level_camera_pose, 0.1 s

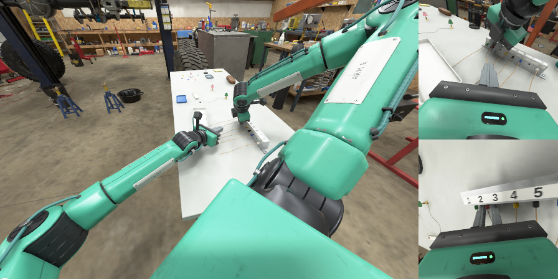R 165 408 618, 17 88 44, 21 40 -89, 14. L 49 383 512, 65 24 72, 74 1 -67, 0. Camera 437, 0 66 75, 100 0 0
R541602404517588544521540411014 L512596378565524572574501433000

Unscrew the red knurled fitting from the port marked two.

R541602404513580559519556420014
